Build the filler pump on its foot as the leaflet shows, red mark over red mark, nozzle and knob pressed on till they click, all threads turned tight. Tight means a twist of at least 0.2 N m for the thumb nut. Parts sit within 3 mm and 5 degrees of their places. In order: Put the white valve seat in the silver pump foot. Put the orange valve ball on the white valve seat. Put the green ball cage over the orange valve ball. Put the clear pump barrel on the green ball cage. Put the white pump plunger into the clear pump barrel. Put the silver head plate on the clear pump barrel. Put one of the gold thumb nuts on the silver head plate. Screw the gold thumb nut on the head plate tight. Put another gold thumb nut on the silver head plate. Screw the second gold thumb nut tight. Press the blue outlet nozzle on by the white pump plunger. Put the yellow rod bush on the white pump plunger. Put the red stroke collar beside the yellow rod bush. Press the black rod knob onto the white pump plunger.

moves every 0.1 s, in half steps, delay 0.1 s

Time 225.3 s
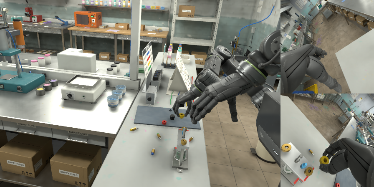C524 R555624475500600501400500502020t513522605i520554606m505555605r492534550l482534546e610570543 L548565368500600500600500498081t513510603i518411604m503410605r489410602l476412586e633554338

R509508454
hold
R503500497
hold
hold
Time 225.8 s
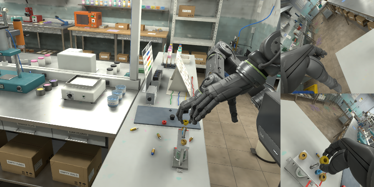C524 R557625464500600500400500502020t513522605i520554606m505555605r492534550l482534546e606564534 L548565368500600500600500498081t513510603i518411604m503410605r489410602l476412586e633554338

hold
hold
R503500503
R501500504
hold
hold
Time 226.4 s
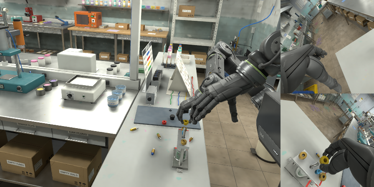C524 R557625464500600500400500502020t513522605i520554606m505555605r492534550l482534546e606564534 L548565368500600500600500498081t513510603i518411604m503410605r489410602l476412586e633554338

hold
R503512500
R506522501
R506526501
R503522500
R501516502
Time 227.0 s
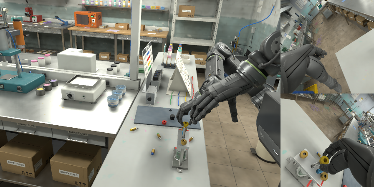C524 R557627464500600500400500502020t513522605i520554606m505555605r492534550l482534546e605565534 L549565368500600500600500498081t513510603i518411604m503410605r489410602l476412586e633554338

R503518500
R503528500
R503538500
R501546502
R503546503e483516495
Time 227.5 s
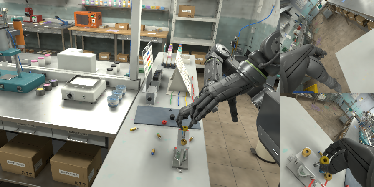C524 R557634464500600500400500502020t513522605i520554606m505555605r492534550l482534546e603568534 L549565368500600500600500498081t513510603i518411604m503410605r489410602l476412586e633554338

R503538503e488512494
R503526500
R503512500
hold
hold
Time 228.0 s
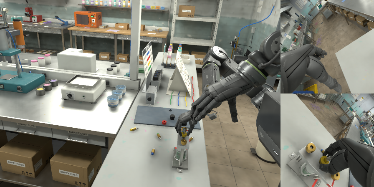C524 R557641464500600500400500502020t513522605i520554606m505555605r492534550l482534546e600570532 L548565368500600500600500498081t513510603i518411604m503410605r489410602l476412586e633554338

hold
R501504502
R501508502
R501512502
R503512500
R503510500
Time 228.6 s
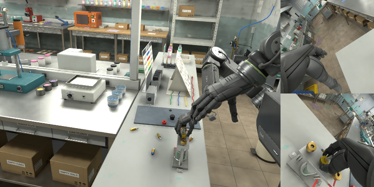C524 R557643464500600500400500502020t513522605i520554606m505555605r492534550l482534546e600571533 L548565368500600500600500498081t513510603i518411604m503410605r489410602l476412586e633554338

hold
hold
hold
Rt500505499i499497499m500499500r500501499
R501496502t500502500i500499500r500500499
R501492502t500499500i500501500m500501500r500499500
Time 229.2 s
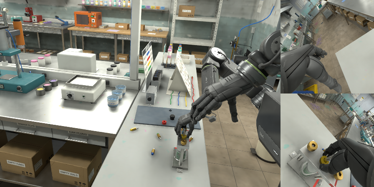C524 R557644464500600500400500502021t513522605i520554605m505555605r492535550l482534546e599572532 L549565368500600500600500498081t513510603i518411604m503410605r489410602l476412586e633554338

R503486503t500499500i500501500m500501500r500499501
R502466509t500498500i500502500m500502500
R499448521t500498500i500503500m500503500
R493440555t500495500i500507500m500506500l500500501e549488551
R488446587r500500502l500499502e563504572
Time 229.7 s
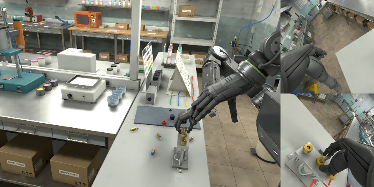C524 R557638466500600500400500502026t512519605i520557606m505558605r492534551l482534546e602570534 L548565368500600500600500498081t513510603i518411604m503410605r489410602l476412586e633554338

R484468613t500497500r500501503l500499503e570524587
R481490626r500500504e569542588
R480512629r500500502l501499502
R479524627r500500502l500500501e560576578
R481536623r500500501l500500501e558584569
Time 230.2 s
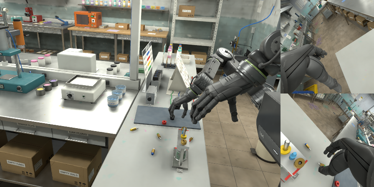C524 R553633489500600500400500501035t512516605i520563606m505562605r492534554l482533549e617576552 L549565369500600500600500498081t513510603i518411604m503410605r489410602l476412586e633554338

R481542623l500500501e558586559
R483548622e555576546
R483552619
R484558613
R483566609
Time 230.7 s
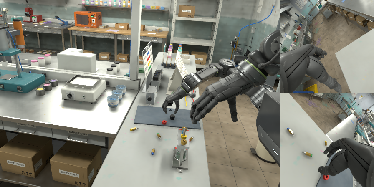C524 R548644519500600500400500501035t512515605i520563606m505562605r492534555l482533550e629593565 L549565369500600500600500498081t513510603i518411604m503410605r489410602l476412586e633554338

R485574602
R486580591
R491574569
R495564542e500526503
R499540518
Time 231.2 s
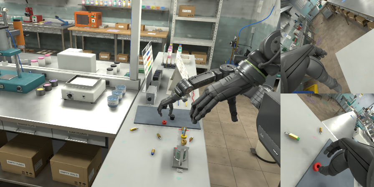C524 R544660539500600500400500501035t512515605i520563606m505562605r492534555l482533550e636602568 L548565369500600500600500498081t513510603i518411604m503410605r489410602l476412586e633554338

hold
hold
R502498499
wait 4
R502498496
hold
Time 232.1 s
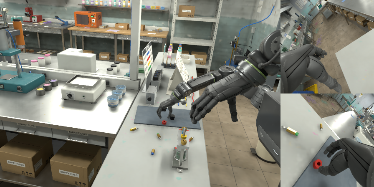C524 R544664540500600500400500502035t512515605i520563606m505562605r492534555l482533550e636604568 L548565369500600500600500498081t513510603i518411604m503410605r489410602l476412586e633554338

hold
hold
R504518502
R506538501
R506548501
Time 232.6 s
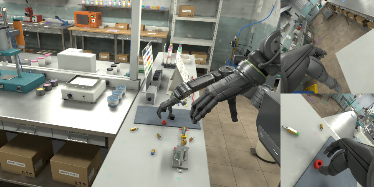C524 R544666540500600500400500502035t512515605i520563606m505562605r492534555l482533550e635604568 L549565369500600500600500498081t513510603i518411604m503410605r489410602l476412586e633554338

R503542500
R503526500
hold
hold
Rt500504500i500496500m500497500
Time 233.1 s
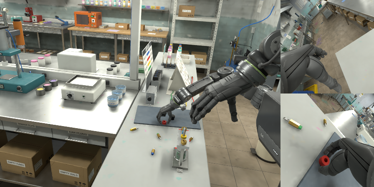C524 R545673540500600500400500502035t512515605i520563606m505562605r492534555l482533550e634606568 L548565369500600500600500498081t513510603i518411604m503410605r489410602l476412586e633554338

Rt500506500i500494500m500495500
Ri500494500m500495500
Rt500505500i500493500m500494500
Rt500505500m500495500
Rt500503499i500497499m500498499
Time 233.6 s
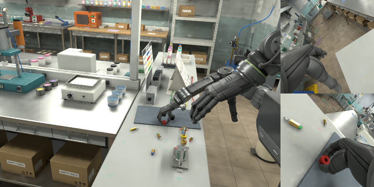C524 R545673540500600500400500502023t512521605i520556606m505556606r492534555l482533550e634606568 L548565369500600500600500498081t513510603i518411604m503410605r489410602l476412586e633554338

Rt501504499i499499499m500500499r500500498l500500499
Rt501503499l500500498
hold
Rr500500499
hold
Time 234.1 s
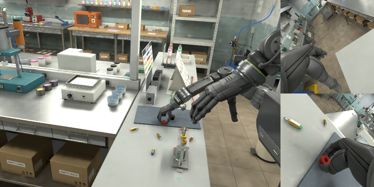C524 R545673540500600500400500502022t513522605i520556605m505557605r492534553l482533548e634606568 L548565369500600500600500498081t513510603i518411604m503410605r489410602l476412586e633554338

hold
R504474489
R506448475
R510422451
R513412430
R517410412
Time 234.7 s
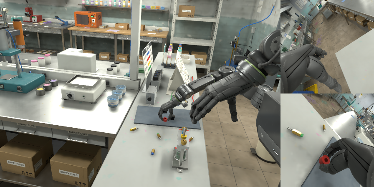C524 R545664535500600500400500502022t513522605i520556605m505557605r492534553l482533548e635605568 L549565369500600500600500498081t513510603i518411604m503410605r489410602l476412586e633554338

R518412401
R518418395e457462481
R520424391e449454475
R521428388e446446471
R521430388t499502500r499500499l500501499
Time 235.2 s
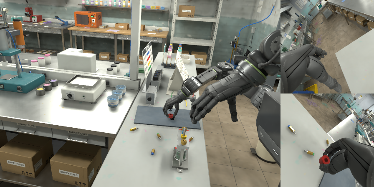C524 R549646513500600500400500502022t513522605i520556605m505557605r492534553l482533548e629598566 L548565369500600500600500498081t513510603i518411604m503410605r489410602l476412586e633554338

R521434386
R521436386
R523440382t500504499i500498500m500498500e439420434
R521444380e447400422
R521450380e456390407
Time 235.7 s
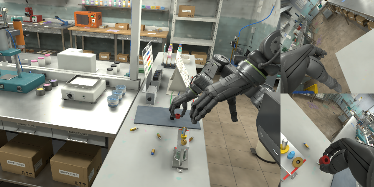C524 R553632487500600500400500502022t512522605i520556606m505556605r491534552l482534547e615585555 L548565369500600500600500498081t513510603i518411604m503410605r489410602l476412586e633554338

R521458386e462404405
R520478404e466434417
R515496426e471464439
R510504458
hold
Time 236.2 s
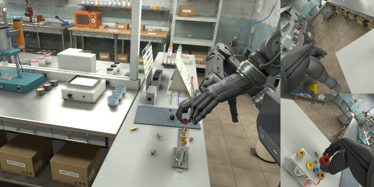C524 R557626465500600501400500502022t512522604i520555606m505556606r491534552l482534547e606566536 L549565368500600500600500498081t513510603i518411604m503410605r489410602l476412586e633554338

R503500497
hold
hold
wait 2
R503500503
hold
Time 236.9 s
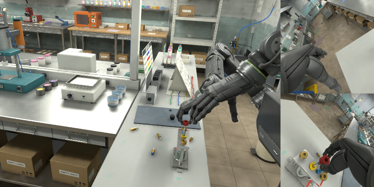C524 R557626464500600500400500502022t512522604i520555606m505556606r491534552l482534547e605566534 L548565368500600500600500498081t513510603i518411604m503410605r489410602l476412586e633554338

hold
R503498503
hold
R501498502
hold
R503506500
R503518500t502503499l501500500
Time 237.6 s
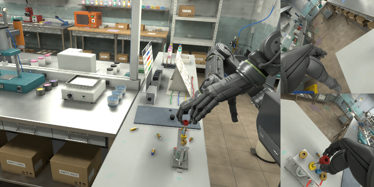C524 R557626464500600500400500502022t512522604i520555606m505556606r491534552l482534547e605566535 L548565368500600500600500498081t513510603i518411604m503410605r489410602l476412586e633554338

R502524499
R502522499
R503518500
R501514502
R503518503
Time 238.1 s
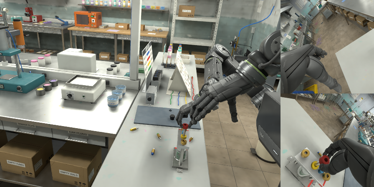C524 R557630464500600500400500502022t513522604i520556606m505556606r491534552l482534547e603568534 L548565368500600500600500498081t513510603i518411604m503410605r489410602l476412586e633554338

R503528500t499503500
R503536500
R503542500
R501538502e487512497
R501528502
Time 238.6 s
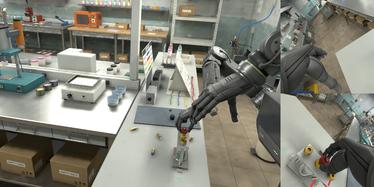C524 R557638464500600500400500502022t512522605i520555606m505556606r491534552l482534547e601571534 L548565368500600500600500498081t513510603i518411604m503410605r489410602l476412586e633554338

R503516500
R503508500
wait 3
R501498502
R501496502t500501500i500499500m500499500
R501492502t500499500i500501500m500501500
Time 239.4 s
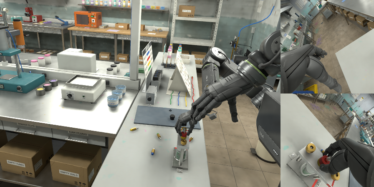C524 R557641464500600500400500502022t512521605i520555606m505556605r491534552l482534547e600572533 L549565368500600500600500498081t513510603i518411604m503410605r489410602l476412586e633554338

R503486503500498500500t500499500i500502500m500502500
R500468510t500498500i500503500m500503500
R494450525500496500500t500497500i500503500m500503500
R484446557500488500500t500495500i500507500m500505500r500500501l500500501
R475454587500478500500i500505500r500500502e564520582
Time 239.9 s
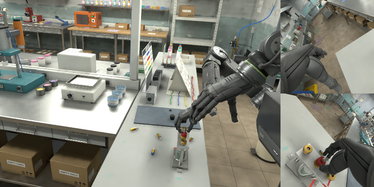C524 R557636466500600500400500500027t512519605i520558606m505559606r491534552l482534547e602570535 L548565368500600500600500498081t513510603i518411604m503410605r489410602l476412586e633554338

R472474612500472500500t501498500e572538593
R472492625500472500500r500500502l500500501
R478510628500472500500t501497500i500503500m500503500l500500501
R482520628500472500500
R489530627500474500500
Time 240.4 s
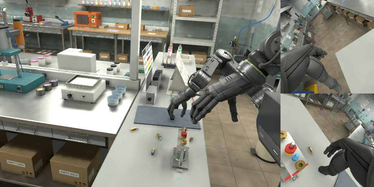C524 R551631489500600500402500482035t512515605i520563606m505563606r491534555l482534549e617579555 L549565369500600500600500498081t513510603i518411604m503410605r489410602l476412586e633554338

R496534626501474502500l501500501
R502540624501474502500
R508542625501474502500
R514546622501476502500l500499500
R517550620503476500500
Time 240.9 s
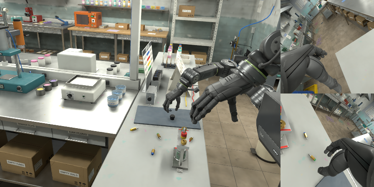C524 R549639517500600499407500462040t513513605i520566606m505565606r491534555l482533550e634596567 L549565369500600500600500498081t513510603i518411604m503410605r489410602l476412586e633554338

R523552618503474500500
R528556614502474499500
R531560609502474499500
R532562597501474502500
R527558578501480502500
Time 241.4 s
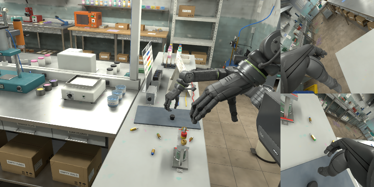C524 R554651543500600499416500445040t513513605i520566606m505565606r491534555l482533550e645606570 L549565369500600500600500498081t513510603i518411604m503410605r489410602l476412586e633554338

R521550555501486502500
R513532528
hold
hold
hold
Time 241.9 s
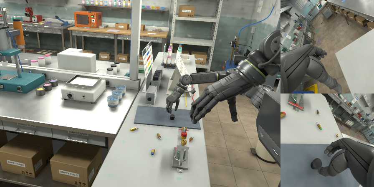C524 R558661555500600499422499437040t513513605i520566606m505565606r491534555l482533550e648608571 L548565369500600500600500498081t513510603i518411604m503410605r489410602l476412586e633554338

hold
hold
hold
R502496496
hold
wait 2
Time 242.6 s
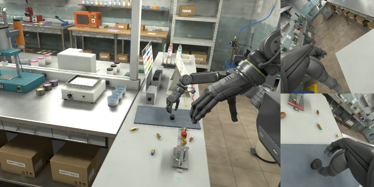C524 R558661554500600500422500437040t513513605i520566606m505565606r491534555l482533550e648608571 L549565369500600500600500498081t513510603i518411604m503410605r489410602l476412586e633554338

R504520499
R507540499
R507548499
R504542499
R502526499
hold
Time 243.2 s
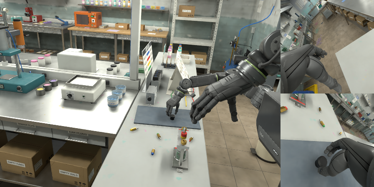C524 R558668554500600500422500437040t513513605i520566606m505565606r491534555l482533550e647609571 L548565369500600500600500498081t513510603i518411604m503410605r489410602l476412586e633554338

hold
Rt500503500i500496500m500497500
Rt500506500i500494500m500494500
Ri500494500
Rt500505500i500494500m500494500
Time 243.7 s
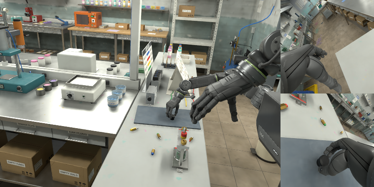C524 R558670554500600500422500437033t513516605i520561606m505562606r491534555l482533550e647609571 L549565369500600500600500498081t513510603i518411604m503410605r489410602l476412586e633554338

Rt500505500m500496500
Rt500504499i500497499m500498499
Rt500505499r500500498l501501499
Rt500507499i499496499m500496499l501501498
Rr500500497
